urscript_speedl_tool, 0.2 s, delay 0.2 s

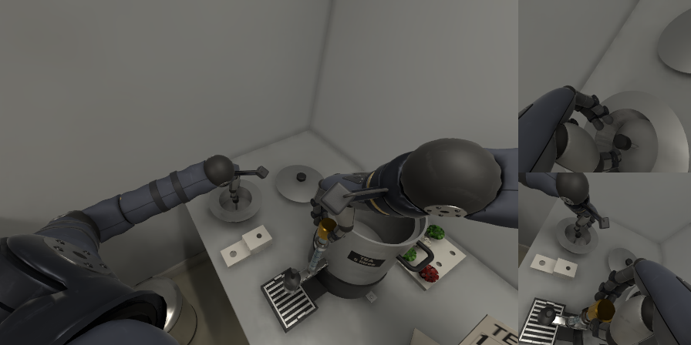R 120 362 222, -7 99 -13, -28 10 95, 23, tips 15 27 124, 23 63 125, 5 66 125, -10 43 56, -22 42 51. L -80 575 484, 0 100 0, 1 0 -100, 33, tips 15 -23 125, 24 -71 126, 6 -71 125, -10 -40 66, -21 -39 59. Base. Camera 682, 0 71 70, 100 0 0

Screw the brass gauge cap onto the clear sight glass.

speedl(in_tool([-0.003, 0.007, 0.042, 0.00, 0.00, 0.00]), a=5) # right
rq_move(234) # right
set_thumb([0.000, 0.000, 0.000]) # right
set_index([0.000, 0.000, 0.000]) # right
set_middle([0.000, 0.000, 0.000]) # right
set_ring([0.000, 0.000, 0.000]) # right
set_little([0.000, 0.000, 0.000]) # right
speedl(in_tool([0.000, 0.000, 0.000, 0.00, 0.00, 0.00]), a=5) # left
rq_move(167) # left
set_thumb([0.000, 0.000, 0.000]) # left
set_index([0.000, 0.000, 0.000]) # left
set_middle([0.000, 0.000, 0.000]) # left
set_ring([0.000, 0.000, 0.000]) # left
set_little([0.000, 0.000, 0.000]) # left
set_base([0.000, 0.000, 0.00])
